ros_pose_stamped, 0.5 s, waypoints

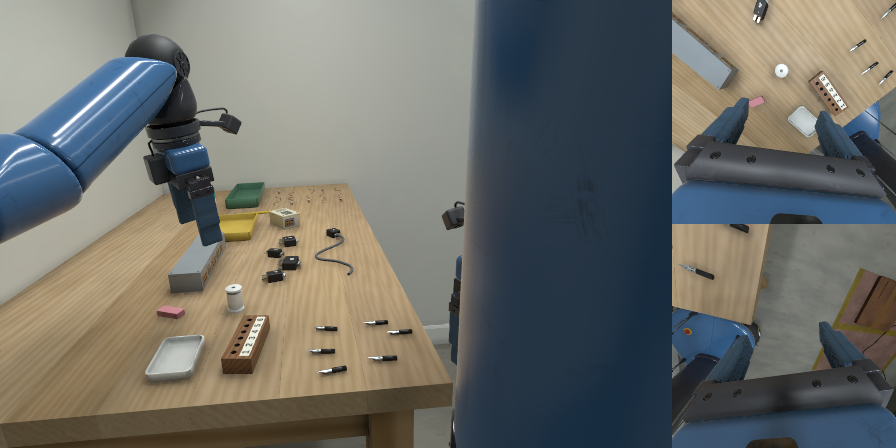R 479 -331 50, 11 -3 -99, 51 -85 8, 94. L 630 62 171, 15 -5 -99, -81 -58 -10, 94. Camera 29 -151 343, 96 1 -29, 0 -100 -5
right_pose: {position: {x: 0.4785, y: -0.3314, z: 0.0500}, orientation: {x: 0.962, y: 0.268, z: 0.049, w: 0.027}}
right_gripper: {position: 0.0940}
left_pose: {position: {x: 0.6302, y: 0.0618, z: 0.1712}, orientation: {x: -0.885, y: 0.458, z: -0.078, w: 0.013}}
left_gripper: {position: 0.0940}

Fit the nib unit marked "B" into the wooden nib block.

right_pose: {position: {x: 0.4787, y: -0.3315, z: 0.0416}, orientation: {x: 0.962, y: 0.268, z: 0.049, w: 0.027}}
left_pose: {position: {x: 0.6304, y: 0.0617, z: 0.1628}, orientation: {x: -0.885, y: 0.458, z: -0.078, w: 0.013}}
